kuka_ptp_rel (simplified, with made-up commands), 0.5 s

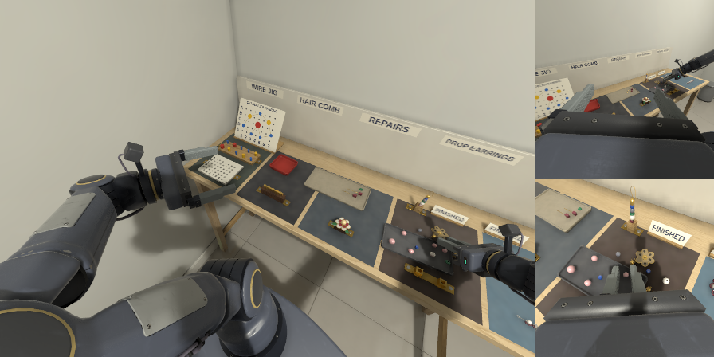R joints 3 40 -1 94 53 26 76, 608 -115 61, 48 57 -66, 77 -64 0, 19. L joints 39 -40 -46 126 51 89 59, 184 367 320, 95 -30 -11, -31 -94 -12, 110. Torso joints 481. Base. Camera 27 57 645, 48 49 -73, 71 -70 0

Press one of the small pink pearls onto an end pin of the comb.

R: PTP_REL {A1 2.71, A2 4.54, A3 3.27, A4 -0.98, A5 2.69, A6 -3.20, A7 -4.94}
